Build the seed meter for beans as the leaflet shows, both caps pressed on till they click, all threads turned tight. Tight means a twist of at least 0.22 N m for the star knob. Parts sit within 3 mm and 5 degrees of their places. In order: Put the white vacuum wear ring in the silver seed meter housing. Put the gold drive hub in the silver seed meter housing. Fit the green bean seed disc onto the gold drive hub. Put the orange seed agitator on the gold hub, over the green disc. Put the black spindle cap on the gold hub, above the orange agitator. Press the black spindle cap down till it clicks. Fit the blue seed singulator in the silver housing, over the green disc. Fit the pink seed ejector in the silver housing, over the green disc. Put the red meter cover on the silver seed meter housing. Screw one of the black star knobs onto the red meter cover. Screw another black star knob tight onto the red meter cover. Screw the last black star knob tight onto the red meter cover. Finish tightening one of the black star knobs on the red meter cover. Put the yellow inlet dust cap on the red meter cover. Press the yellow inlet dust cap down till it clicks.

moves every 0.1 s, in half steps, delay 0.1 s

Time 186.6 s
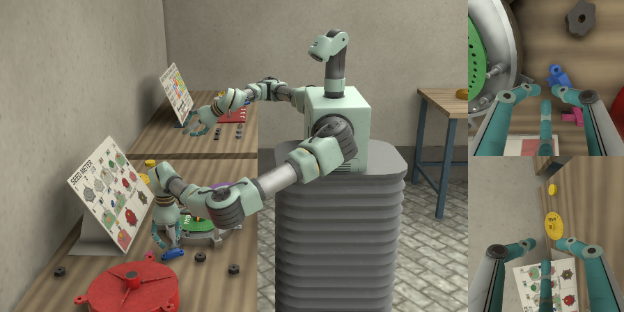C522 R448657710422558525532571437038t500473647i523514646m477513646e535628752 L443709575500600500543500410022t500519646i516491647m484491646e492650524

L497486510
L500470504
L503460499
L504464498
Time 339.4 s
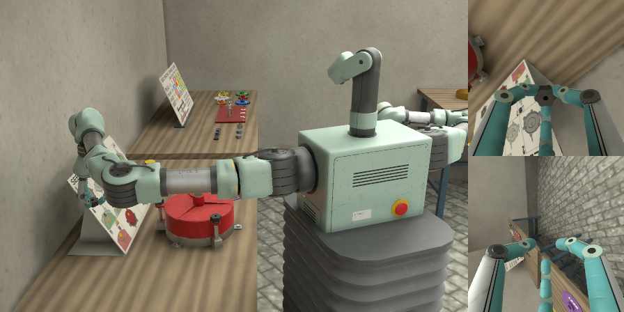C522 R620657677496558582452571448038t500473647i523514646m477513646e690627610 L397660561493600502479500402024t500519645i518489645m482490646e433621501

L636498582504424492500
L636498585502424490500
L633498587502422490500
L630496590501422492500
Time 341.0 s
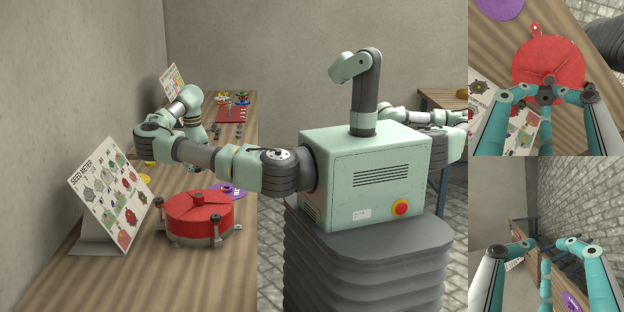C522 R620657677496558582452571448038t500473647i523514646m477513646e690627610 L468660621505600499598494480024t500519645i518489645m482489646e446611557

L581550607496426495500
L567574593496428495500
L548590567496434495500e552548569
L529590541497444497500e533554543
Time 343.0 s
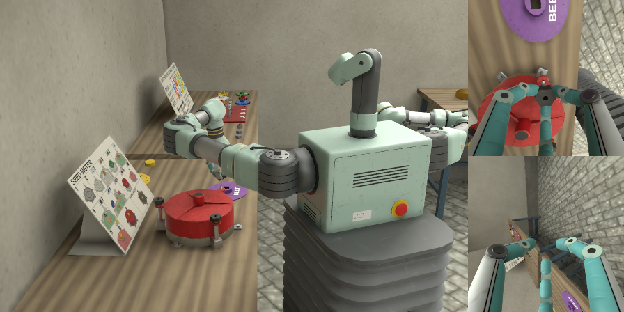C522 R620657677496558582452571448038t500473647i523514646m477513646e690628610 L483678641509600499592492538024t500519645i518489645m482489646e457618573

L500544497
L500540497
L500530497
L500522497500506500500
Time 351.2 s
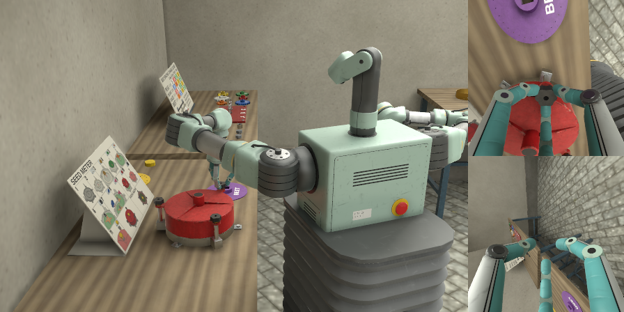C522 R620657677496558582452571448038t500473647i523514646m477513646e690627610 L483687641500600500598500522025t500520645i517490645m481489646e460614576

Lt500482491i479512487m523514486
L500494497
L500492497
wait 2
L500492497500546500500t500481490i477513486m525515484
L500492497500590500500t500478488i474515483m528517481
L500492497500630500500t500476486i471516480m531518478
L500492497502646499500t500474485i471517478m532519476
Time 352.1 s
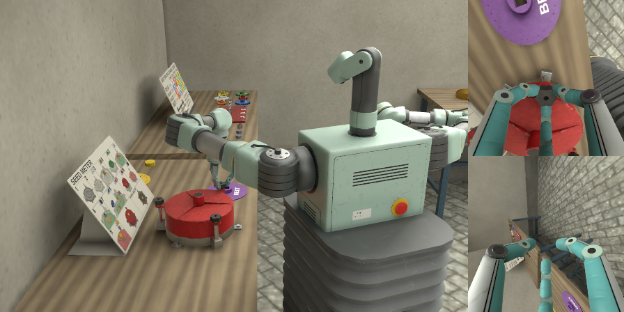C522 R620657677496558582452571448038t500473647i523514646m477513646e690627610 L483687641500600499600500498025t500520645i517490645m481489646e459616575

L500492497502652499500t500475485
L499492498502656499500i471517479m532518477
L499492498501656502500
L499492498501658502500
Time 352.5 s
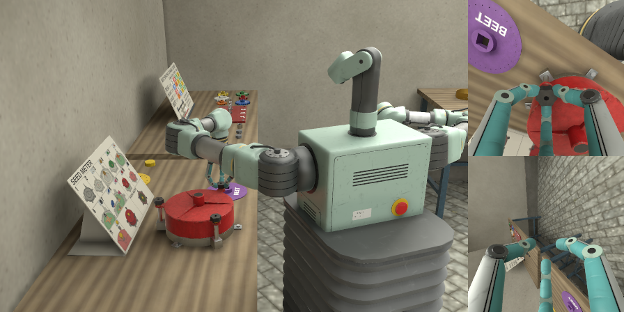C522 R620657677496558582452571448038t500473647i523514646m477513646e690627610 L483687641501600499570499429025t500520645i516490645m481490645e459621575

L499492498501656502500
L499492498500656500500
L497492500500656500500
L497492500500656500500
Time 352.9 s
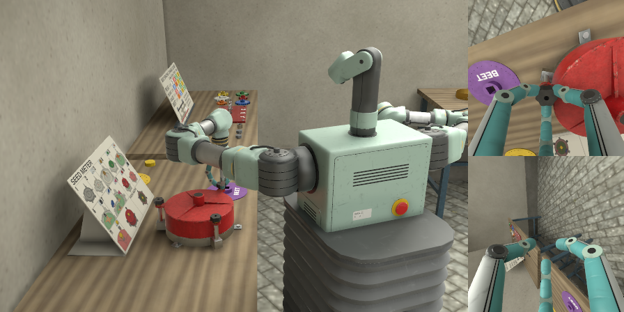C522 R620657677496558582452571448038t500473647i523514646m477513646e690627610 L483687641500600500497500400025t500520645i517491645m481490645e458626575

L498492501502658499500
L498492501502658499500
L498492501502658499500
L500492500500656500500
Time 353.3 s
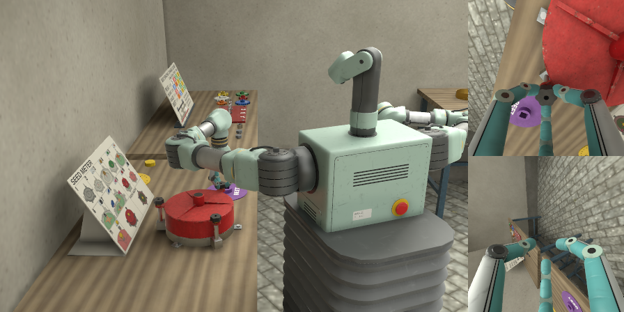C522 R620657677496558582452571448038t500473647i523514646m477513646e690627610 L483687641500600500426500433024t500520645i517491645m482490645e459631574

L500492500501656502500t500475486i471516479m530518478
L501492502501656502500
L501492502502656499500e516538507
L501492502502658499500
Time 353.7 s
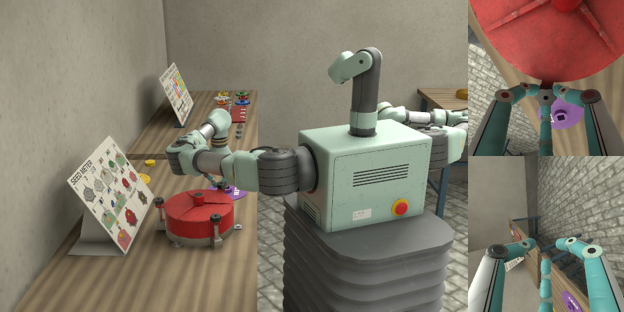C522 R620657677496558582452571448038t500473647i523514646m477513646e690627610 L483687641500600500400500507025t500520645i518491645m482489645e460636574

L501492502500658500500
L503492500500658500500
L503490500501656502500
L503490500502656499500t500477487i471516480m529519479
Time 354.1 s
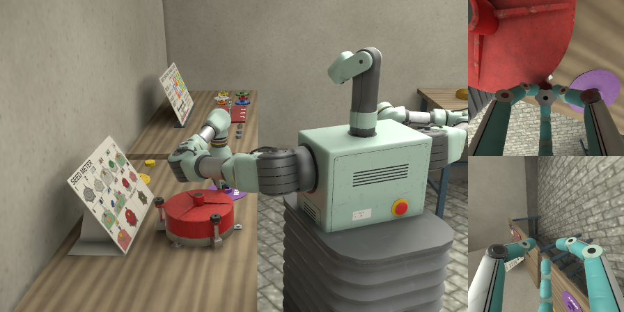C522 R620657677496558582452571448038t500473647i523514646m477513646e690627610 L483687641500600499436501577025t500519645i518490645m482489645e462641575

L503490500502656499500e523536509
L503490500502650499500t500482491i478513486m523515485e525536511
L503492500500614500500t500494497i492505496m509505496
L504492499500570500500t500501500i501500500m500499500
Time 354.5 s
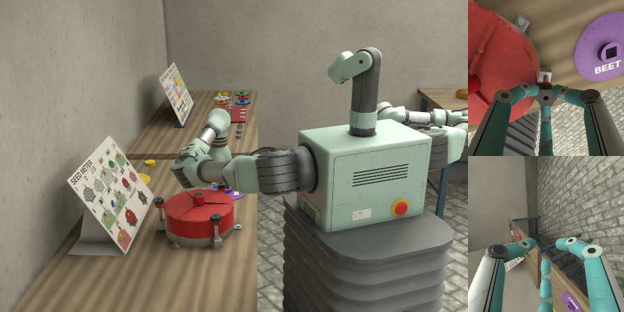C522 R620657677496558582452571448038t500473647i523514646m477513646e690627610 L483687641500600500509500600025t500520645i517490645m481489646e464647576

L503492497t500502500i502500500m499499500
Lt500503500i503500500m499499499
Lt500504500i503499499m498498499
hold
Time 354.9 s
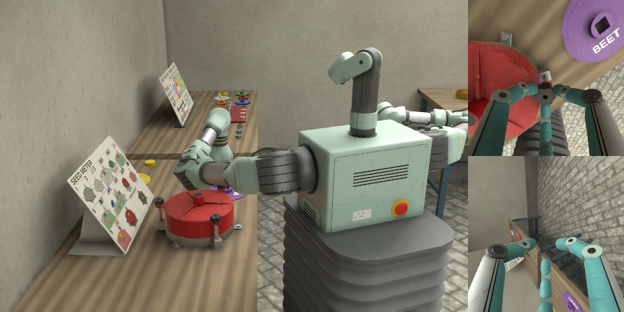C522 R620657677496558582452571448038t500473647i523514646m477513646e690627610 L483686641500600500530500595031t500523645i521488646m479487646e465647576

L500498497m499499500
Lt500502501i502499501m499500501
Lt500503501i502499501m498500501
Li502499501
L500498497
L499500496t500501500
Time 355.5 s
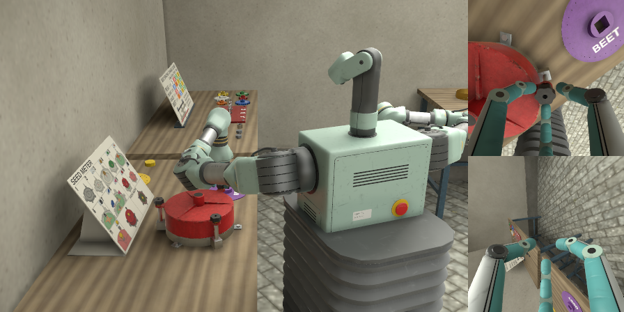C522 R620657677496558582452571448038t500473647i523514646m477513646e690628610 L483686641500600499530500595039t500528646i524486646m476486646e465647576

Lt500501500i501499500
hold
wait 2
L500498497500456500500
L500498497500410500500
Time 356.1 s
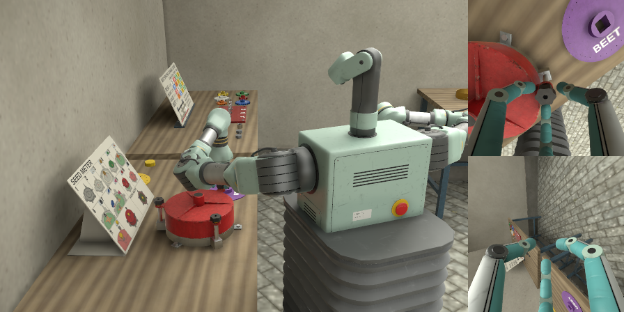C522 R620657677496558582452571448038t500473647i523514646m477513646e690628610 L483687641500600499530500595040t500528646i525486646m476486646e465647576

L500496497501370502500
L499496498501352502500e489470499
L497496497501348502500
L500496497502346499500
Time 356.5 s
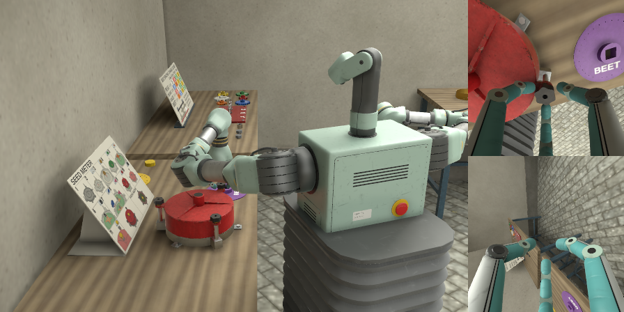C522 R620657677496558582452571448038t500473647i523514646m477513646e690627610 L483687641500600500469500595040t500528646i525486646m476486646e462642575

L500498497502344499500
L500496497502344499500
L499498496500344500500
L500496497500344500500
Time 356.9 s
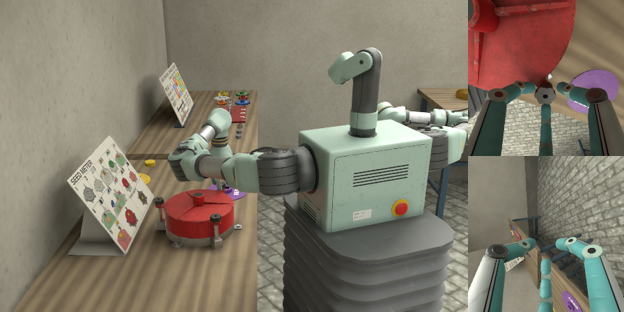C522 R620657677496558582452571448038t500473647i523514646m477513646e690627610 L483687641500600500410500544040t500528646i525486646m476486646e460637575

L500496497500344500500e498472504
L499498498500344500500
L497498497500344500500
L497498497500344500500
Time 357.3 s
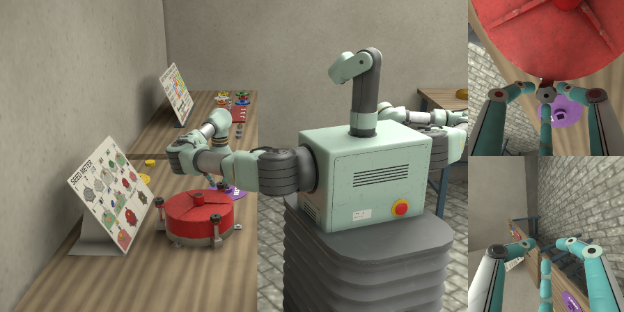C522 R620657677496558582452571448038t500473647i523514646m477513646e690627610 L483687641500600500406500466040t500528646i525486646m476486646e459632575

L499496496500342500500
L500496497500342500500
L500496497500344500500
L500496497500344500500
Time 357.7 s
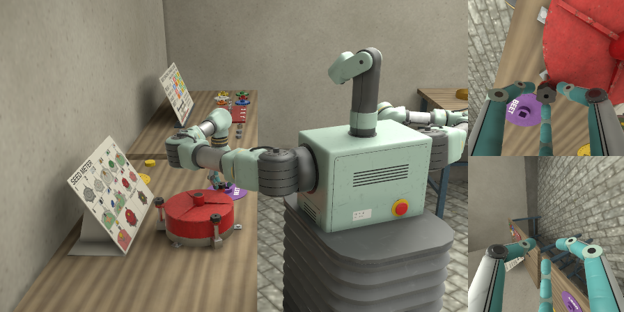C522 R620657677496558582452571448038t500473647i523514646m477513646e690627610 L483687641500600500459500409040t500528646i525486646m476486646e459627575

L500498497500344500500
L500498497502344499500
L497498497500344500500
L499498496500344500500
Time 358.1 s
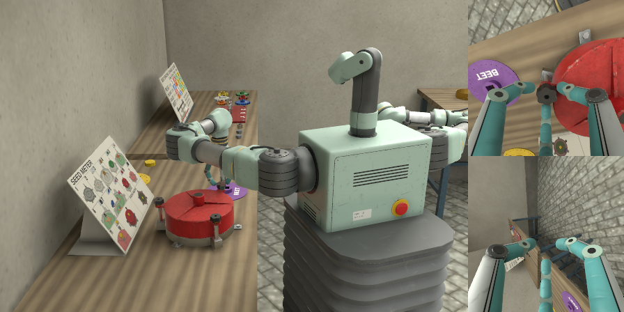C522 R620657677496558582452571448038t500473647i523514646m477513646e690627610 L483687641500600500538500407040t500528646i525486646m476486646e458622575

L497496497500344500500
L500496497501344502500
L500496497501344502500
L500496497501350502500t500496500i497502500m503502500
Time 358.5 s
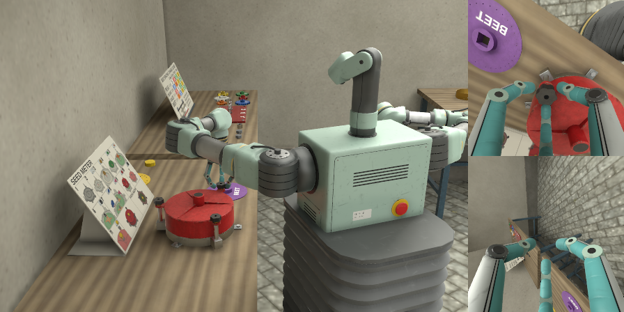C522 R620657677496558582452571448038t500473647i523514646m477513646e690627610 L483687641500600500593500463040t500528646i525486646m476486646e459616575

L500498497500388500500m504502500
L500498497500430500500t500495500i497502500m504502500
Lt500495500i497502500m504502500
Lt500496500i497502500m501501500
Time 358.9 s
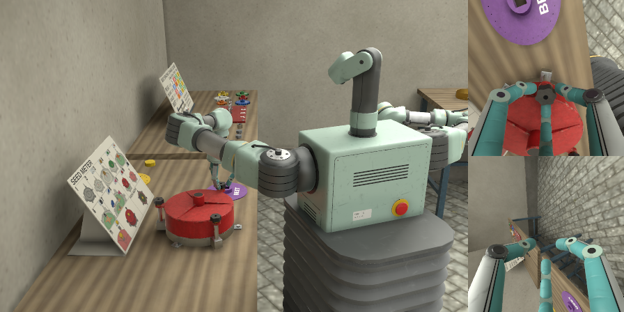C522 R620657677496558582452571448038t500473647i523514646m477513646e690627610 L483687641500600500598500519033t500524646i522487646m479488647e460613576

Lt500497500i497502500m499500500
Lt500496498i495503498m506504497
Lt500488494i485508492m518511491
Lt500481490i477513486m526515485
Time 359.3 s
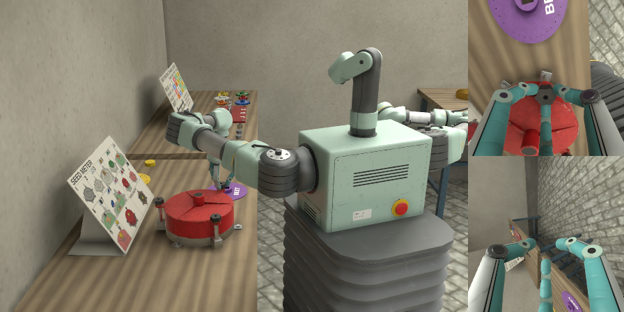C522 R620657677496558582452571448038t500473647i523514646m477513646e690627610 L483687641500600500597500522027t500520646i518489646m481489646e460613576

L497496497502508499500t500482491i479512487m524514486
L499496498502546499500
L499496498502590499500t500483492i480512488
L499496498500626500500
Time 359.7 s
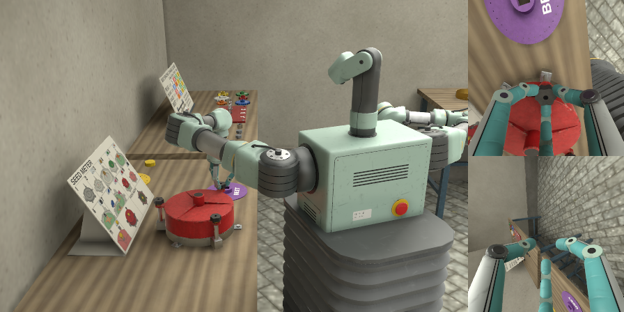C522 R620657677496558582452571448038t500473647i523514646m477513646e690627610 L483687641500600500600500506025t500520646i518490645m481489646e459614575

L499496498500644500500
L499496498500652500500t500480490i477513486m527514484
L499496498500656500500t500478488i474515483m529516481
L499496498502656499500t500476486i472516481m532517478
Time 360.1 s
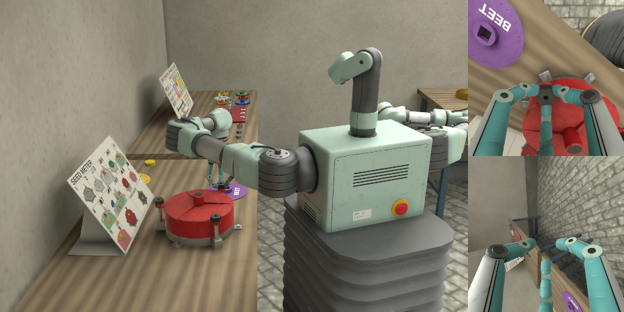C522 R620657677496558582452571448038t500473647i523514646m477513646e690627610 L483687641500600499577500436025t500520646i517490645m481490646e459619575

L499496498502656499500
L499494498502656499500t500476487i473515482m531517479
L499494498500658500500
L500494500500658500500
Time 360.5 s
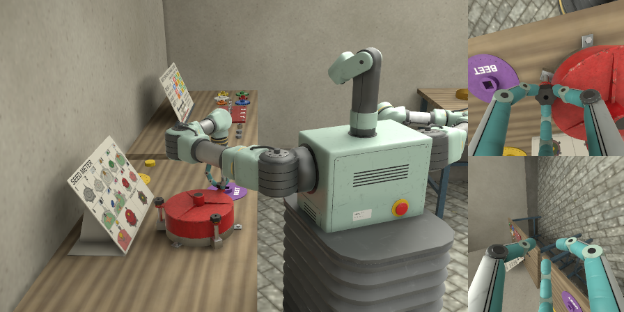C522 R620657677496558582452571448038t500473647i523514646m477513646e690627610 L483687641500600500507500400025t500520646i518490645m482490646e458624575

L500494500500658500500
L500494500502656499500t500477487m529516480
L500494500502656499500e509540505
L500494500502656499500
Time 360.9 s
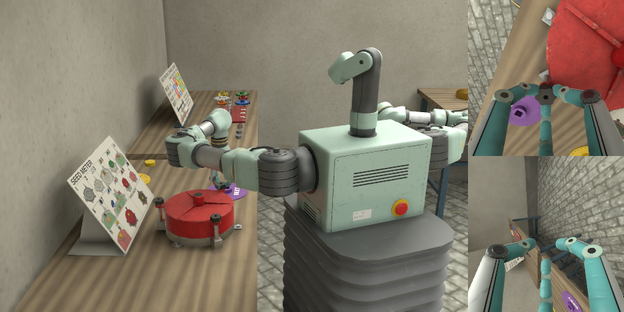C522 R620657677496558582452571448038t500473647i523514646m477513646e690627610 L483687641500600499433500426025t500520645i518490645m482489646e459630574

L500494500502656499500
L500494500500656500500
L502494499500658500500
L502494499501658502500
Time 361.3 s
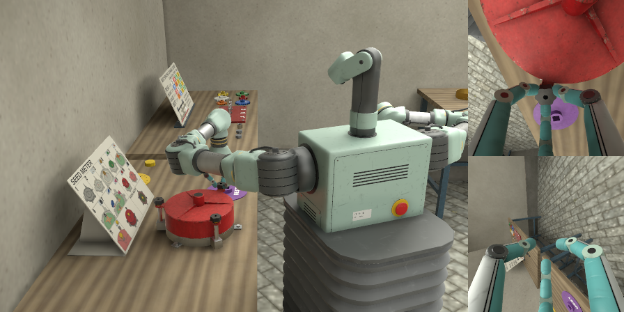C522 R620657677496558582452571448038t500473647i523514646m477513646e690627610 L483687641500600499400500497025t500520645i518490645m482489646e460635575

L502494499502658499500
L502494499502656499500e519542507
L502494499500656500500
L502494499500656500500
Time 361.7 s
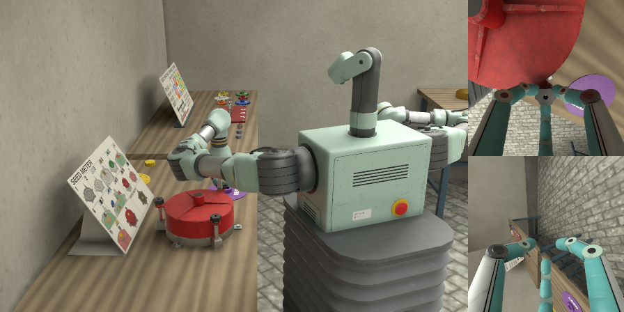C522 R620657677496558582452571448038t500473647i523514646m477513646e690627610 L483687641500600500428501570025t500520645i518490645m482489646e461640575

L502494499500656500500t500480489i475513484m526516483
L502494499500656500500t500478489i473514483m527517482
L502494499502650499500t500485493i482510490m519512489
L502494499502614499500t500495498i494504497m507504497
